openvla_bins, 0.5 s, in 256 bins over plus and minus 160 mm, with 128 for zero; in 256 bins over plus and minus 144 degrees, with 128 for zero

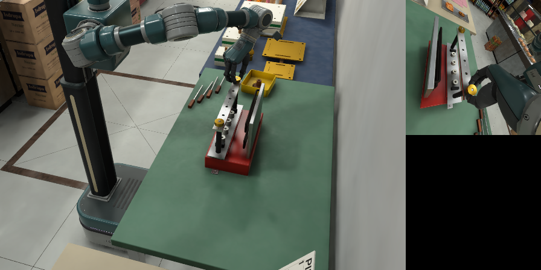R 123 -205 1356, -1 76 65, -75 42 -51, 22, tips 15 28 124, 23 65 125, 6 65 125, -10 41 57, -21 41 52. Base. Camera 918, 1 -76 -65

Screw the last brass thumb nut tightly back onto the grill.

127 129 128 128 170 162 18 128 128 128 128 128 128 128 128 128 127 129 127 128 129 127 128 128 128
